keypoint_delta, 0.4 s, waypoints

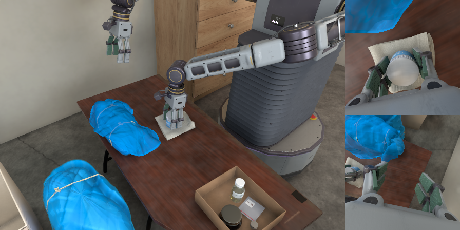R -231 469 960, -20 97 -16, -63 0 78, 80. L -4 693 810, -10 99 -3, -45 -2 89, 60. Camera 724, 0 63 77, 100 0 0

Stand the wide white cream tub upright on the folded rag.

R500500500 L499498500490499521512500478
